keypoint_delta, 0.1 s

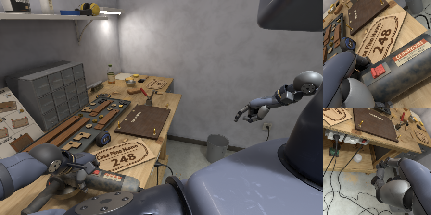R 363 353 582, 0 100 1, -67 0 74, 0, tips 33 78 94, 29 110 121, 5 40 64, -10 38 59, -22 37 54. L -222 498 433, 3 100 4, -21 5 -98, 48, tips 19 -13 124, 20 -77 125, 3 -74 125, -12 -77 122, -28 -91 108. Base. Camera 586, 2 45 90, 100 -4 0

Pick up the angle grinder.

R501501499501499501501499501t500500501i500500500r500500500l500500500 L516462517504499514498501484t498466492i500518496m500508498r500504499l500502501 B500500500
